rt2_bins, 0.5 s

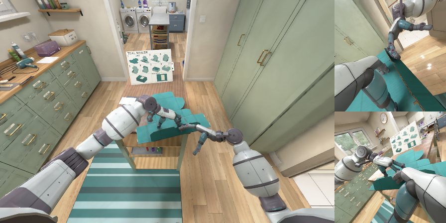R 470 -115 909, -33 82 -46, 93 37 -1, 119, tips 21 -29 143, 30 145 145, 7 140 147. L 611 -10 869, 2 -2 -100, -20 98 -3, 119, tips 19 14 152, 29 -127 155, 4 -132 153. Base. Head 0 47. Camera 105 0 1547, 68 0 -73, 0 -100 0

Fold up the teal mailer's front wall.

0 134 130 126 123 126 129 0 128 128 128 128 128 128 127 132 126 128 128 128 128 128 128 1 128 128 128 128 129 129 128 128 128 128 128 128 128 128
